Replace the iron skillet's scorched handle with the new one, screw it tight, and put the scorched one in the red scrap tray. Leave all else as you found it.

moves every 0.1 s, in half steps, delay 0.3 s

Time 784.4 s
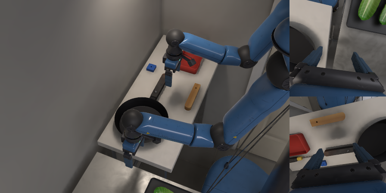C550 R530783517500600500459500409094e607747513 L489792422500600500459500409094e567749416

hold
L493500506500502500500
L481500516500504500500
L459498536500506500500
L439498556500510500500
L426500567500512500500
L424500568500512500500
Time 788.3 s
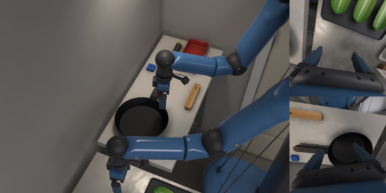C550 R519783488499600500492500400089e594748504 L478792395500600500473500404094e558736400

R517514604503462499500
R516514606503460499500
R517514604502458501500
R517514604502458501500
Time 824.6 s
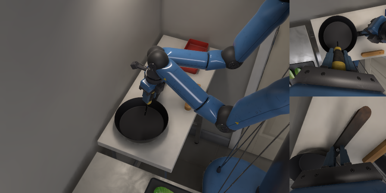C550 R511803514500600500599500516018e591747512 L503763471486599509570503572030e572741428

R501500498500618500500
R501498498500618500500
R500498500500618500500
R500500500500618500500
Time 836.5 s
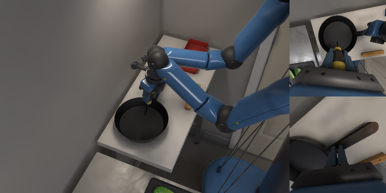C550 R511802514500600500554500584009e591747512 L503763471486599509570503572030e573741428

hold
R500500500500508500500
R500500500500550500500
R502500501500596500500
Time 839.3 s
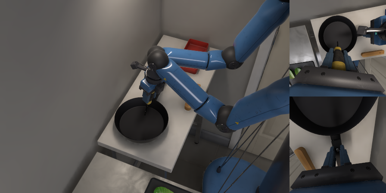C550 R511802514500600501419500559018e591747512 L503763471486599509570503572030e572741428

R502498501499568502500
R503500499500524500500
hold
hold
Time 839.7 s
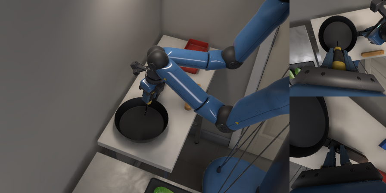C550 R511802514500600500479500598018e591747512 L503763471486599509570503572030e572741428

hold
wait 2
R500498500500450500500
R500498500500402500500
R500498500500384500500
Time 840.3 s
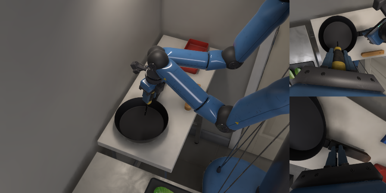C550 R512802514500600500481500598010e591747512 L503763471486599509570503572030e573741428

R500498500500382500500
R500498500500382500500
R501498498500382500500
R501498498500382500500
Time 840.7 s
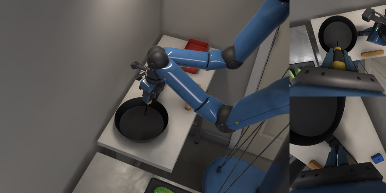C550 R511802514500600500422500562010e591747512 L503763471486599509570503572030e572741428

R501498498500382500500
R501498498500382500500
R501498498500382500500
R503498499500384500500
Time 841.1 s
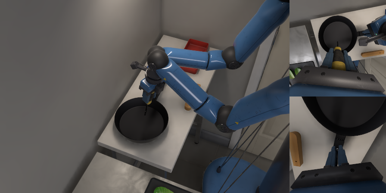C550 R511802514500600500402500478010e591747512 L503763471486599509570503572030e572741428

R503498499500382500500
R503498499501382498500
R503498499501382498500
R500498500500382500500
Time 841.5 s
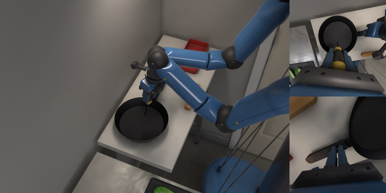C550 R511802514499600500456500410010e592747512 L503763471486599509570503572030e572741428

R502500501500382500500
R502500501500382500500
R500500500500384500500
R500498500500384500500
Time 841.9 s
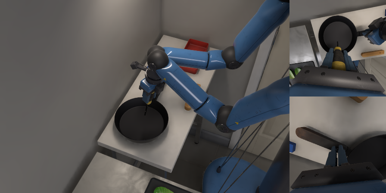C550 R511802514500600500543500410010e591747512 L503763471486599509570503572030e573741428

R502498501502382501500
R502498501502382501500
R500500500500382500500
R500500500500382500500
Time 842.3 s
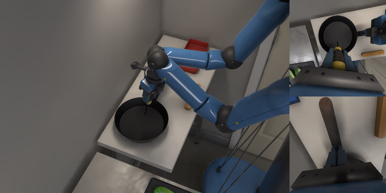C550 R511802514500600500597499477010e591747512 L503763471486599509570503572030e573741428

R500498500500382500500
R500498500500382500500
R500498500500390500500
R500496500499432502500
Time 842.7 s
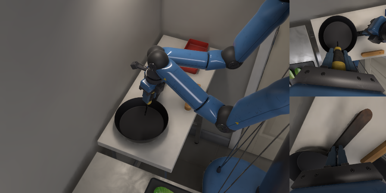C550 R511802514500600500579500562010e591747512 L503763471486599509570503572030e572741428

R500492500
hold
hold
hold
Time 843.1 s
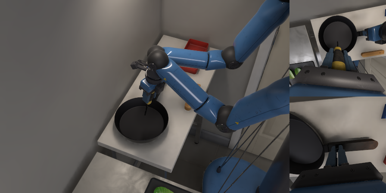C550 R511801514500600500526500597010e591747512 L503763471486599509570503572030e573741428

R502492501
R502484501
R501476503501502498500
R500470506501510498500
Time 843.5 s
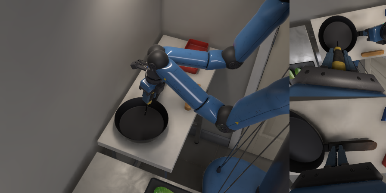C550 R511800514500600500526500596010e591747512 L503763471486599509570503572030e572741428

R498470516500528500500
R498478529500548500500
R496488545500568500500
R494496556500584500500
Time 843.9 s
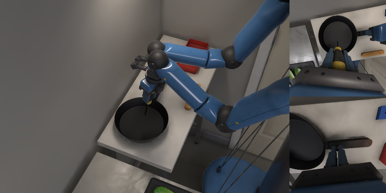C550 R511795516500600500536500593010e590747512 L503763471486599509570503572030e572741428

R495498560500592500500
R495498560500594500500
R495500560500596500500
R495500560500596500500
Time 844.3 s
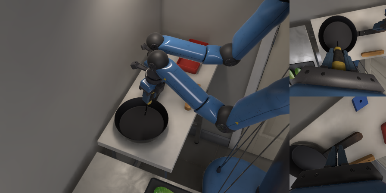C550 R510793528500600500583500556010e588746516 L503763471486599509570503572030e573741428

R494498562500594500500
R494498562500594500500
R495500560500596500500
R493498559502596501500
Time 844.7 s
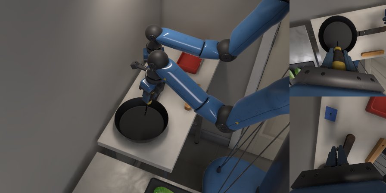C550 R509793541500600499599500487010e586744521 L503763471486599509570503572030e573741428

R495498560503594499500
R496500558500592500500
R496510550500580500500
R495520541500562500500
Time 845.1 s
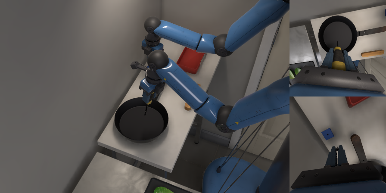C550 R508793554500600500565500424010e582741527 L503763471486599509570503572030e573741428

R497532525500540500500
R500536513500520500500
R501530503502506501500
R500520500
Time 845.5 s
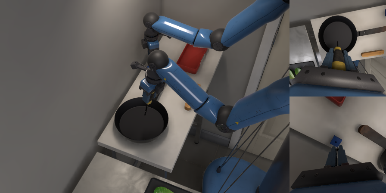C550 R507798563500600499523499403010e580739531 L503763471486599509570503572030e573741428

R501510498
hold
hold
hold
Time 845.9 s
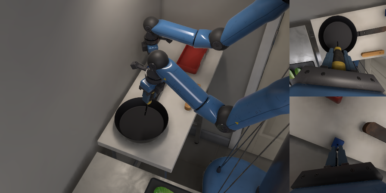C550 R507803564500600500520500402010e580738531 L503763471486599509570503572030e572741428

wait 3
R500502500500502500500
R500506500
R499510502
R499510502498500499500
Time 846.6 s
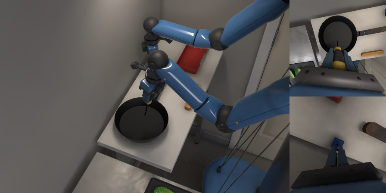C550 R507803564500600500519500402010e580738531 L503763471486599509570503572030e572741428

R500510500
R502510501
R500510500
R500510500
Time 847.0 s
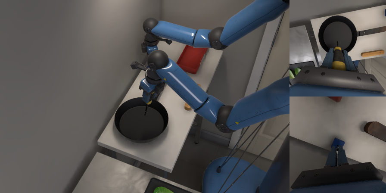C550 R507805564500600499519499402010e579738532 L503763471486599509570503572030e572741428

R500510500
R500510500
R500510500
R500510500
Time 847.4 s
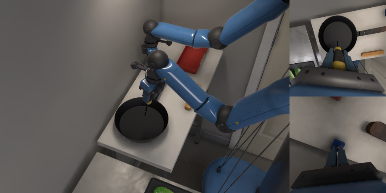C550 R507808564500600499519499402010e579737532 L503763471486599509570503572030e572741428

R500510500
R503510499
R503508499
R500504500
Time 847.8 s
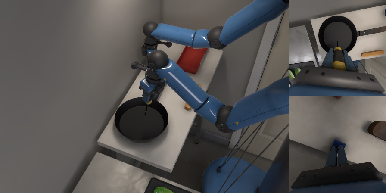C550 R506810564500600499519499402010e578737532 L503763471486599509570503572030e572741428

hold
hold
hold
R503500499500500500514
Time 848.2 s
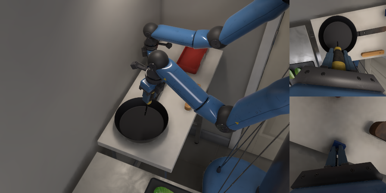C550 R506811564500600499519499402010e578737533 L503763471486599509570503572030e572741428

R503500499500500500512
hold
hold
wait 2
R500496500
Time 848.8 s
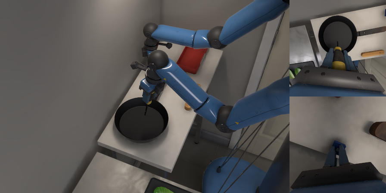C550 R507812564500600499519499402022e578737532 L503763471486599509570503572030e572741428

R500486500
R500470500500502500500
R501450498499504502500
R501440492500510500540
R504446478500528500500
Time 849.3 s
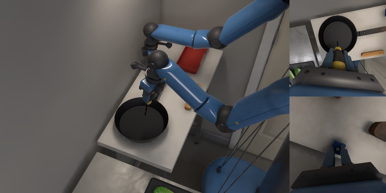C550 R507809564500600499519499402022e579738532 L503763471486599509570503572030e572741428

R506460460500552500500
R508480443500576500500
R510494431500590500500
R511498425498598499500
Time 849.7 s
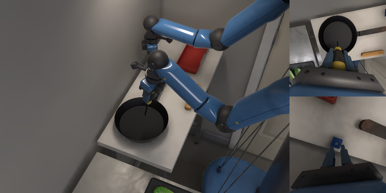C550 R507798561499600500503500400032e582740529 L503763471486599509570503572030e572741428

R511500425498600499500
R511500425498600499500
R510500427500600500500
R510500427500602500500
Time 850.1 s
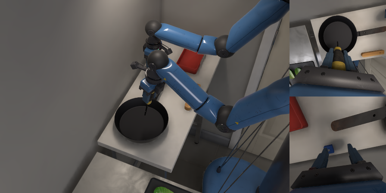C550 R509796546499600500438500421062e586744522 L503763471486599509570503572030e572741428

R510500427498600499500
R510500431498594499500
R510500440500580500500
R507500458500558500500
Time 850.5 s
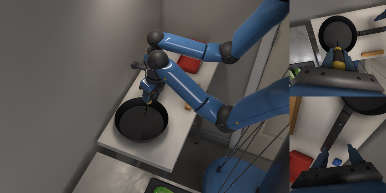C550 R511796529500600501401500486062e590746516 L503763471486599509570503572030e572741428

R503498475499536502500
R502498490
R501500498498504499500
hold
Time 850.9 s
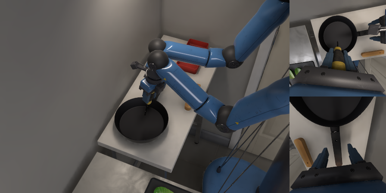C550 R513796518500600501407500538062e592747513 L503763471486599509570503572030e572741428

hold
hold
hold
hold
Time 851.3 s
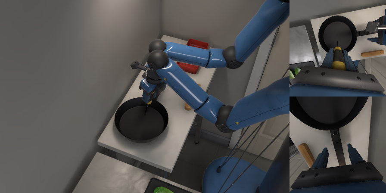C550 R513796517500600500409500542062e592747513 L503763471486599509570503572030e572741428

R500506500500498500494
R501516498
R501528498
R502536501500498500504
R502538501
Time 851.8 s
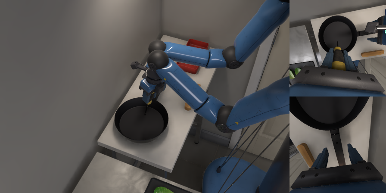C550 R513798517500600500409500541062e592747513 L503763471486599509570503572030e572741428

R500534500
R500526500
R500516500
hold
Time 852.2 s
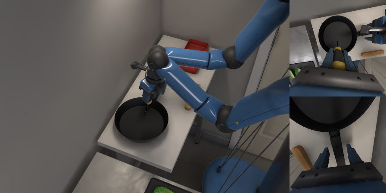C550 R513806517500600500408500540056e592748513 L503763471486599509570503572030e572741428

hold
R501500498499500502467
hold
hold
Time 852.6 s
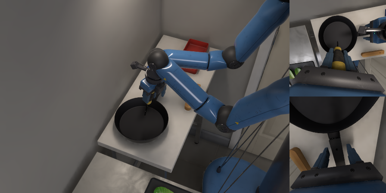C550 R513808517500600500408500540056e592748513 L503763471486599509570503572030e572741428

R502498501
hold
hold
hold
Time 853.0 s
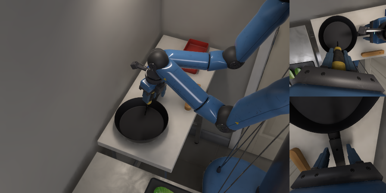C550 R513808517499600500408500540040e593748513 L503763471486599509570503572030e572741428

R500500500
hold
R500500500502500501490
hold
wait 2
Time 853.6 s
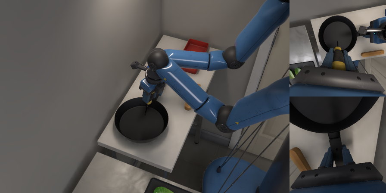C550 R513808517499600500408499540030e593748512 L503763471486599509570503572030e572741428

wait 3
R503500503501500498500
R505500508
R508500518503500499500
R512500526
R515500533
R516500538
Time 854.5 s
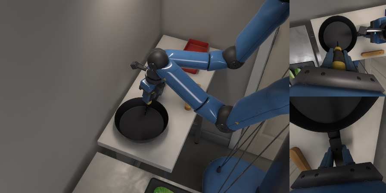C550 R513808518500600501408500540030e593748513 L503763471486599509570503572030e572741428

R518500539
R517496536
R513486528
R508474520
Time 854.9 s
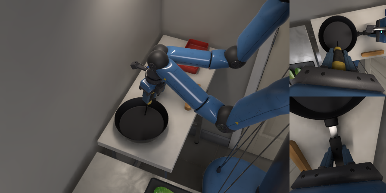C550 R516808526500600501408500540030e596749515 L503763471486599509570503572030e572741428

R505472508
R502476501
R500486500
hold
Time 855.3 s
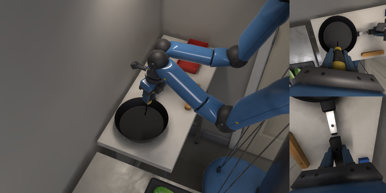C550 R519805531500600502408499540030e598749516 L503763471486599509570503572030e572741428

hold
hold
hold
hold
hold
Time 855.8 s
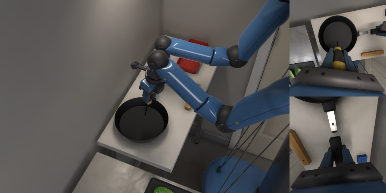C550 R519802531500600502408500540030e597749516 L503763471486599509570503572030e572741428

R502488501
R505478504
R518472520
R535470537
R554476556
R567486572
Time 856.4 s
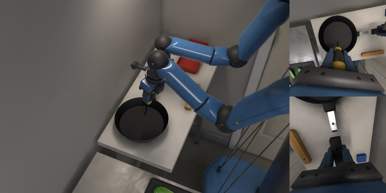C550 R520799532500600502408499540030e598750516 L503763471486599509570503572030e572741428

R575492581
R576494583
R576494582
R576494582499500497500
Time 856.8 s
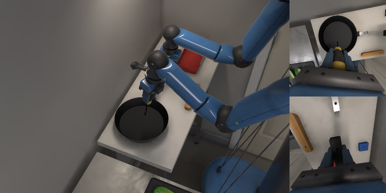C550 R532795545500600501408499540030e607752518 L503763471486599509570503572030e572741428

R571494578
R564494569500502500500
R547496552
R531498533
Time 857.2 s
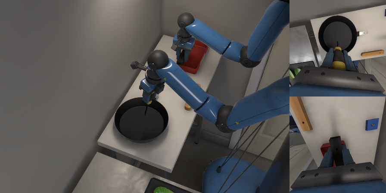C550 R549794563500600500408500540030e614753520 L503763471486599509570503572030e572741428

R513498516
hold
hold
hold
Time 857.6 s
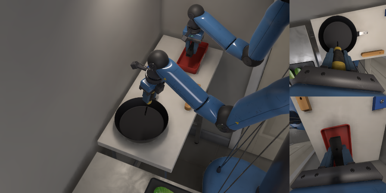C550 R558793573500600500409500541030e616753521 L503763471486599509570503572030e572741428

hold
hold
hold
R500510500
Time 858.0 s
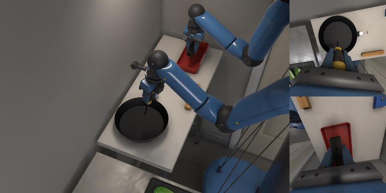C550 R558793573500600500409500541030e616753521 L503763471486599509570503572030e572741428

R499524502
R499540502
R501550503
R501550503
R499546502
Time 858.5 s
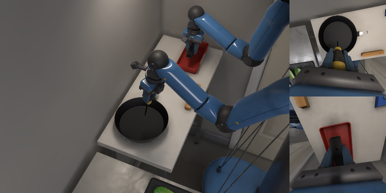C550 R558798574500600500409500541030e616753521 L503763471486599509570503572030e572741428

R500542500
R500538500500498500500
R500528500
R500516500
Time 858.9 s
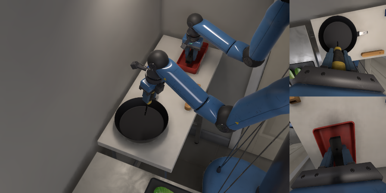C550 R558809574500600500409500541030e617753520 L503763471486599509570503572030e572741428

R502508501
hold
R501500498
hold
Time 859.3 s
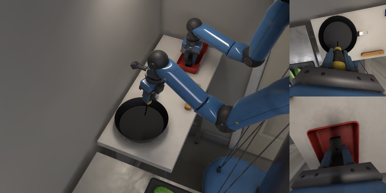C550 R558814574500600500408500540030e617753520 L503763471486599509570503572030e572741428

R500500500499500502514
hold
R500500500498500499500
hold
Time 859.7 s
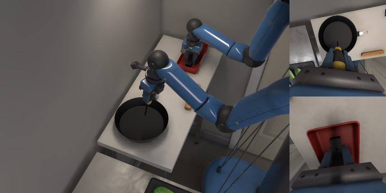C550 R558814574500600501408500540030e617753520 L503763471486599509570503572030e572741428

hold
hold
R500496500
R501488498
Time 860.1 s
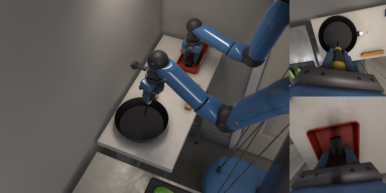C550 R558814574500600500408500540044e616753520 L503763471486599509570503572030e572741428

R501474498
R503456499
R501440498500498500518
R501438492500484500500
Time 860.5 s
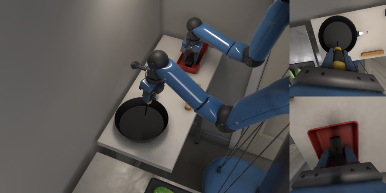C550 R558811574500600500408500540044e617753520 L503763471486599509570503572030e572741428

R501446481500466500500
R502466467500442500500
R501484456500422500500
R502494448500410500500
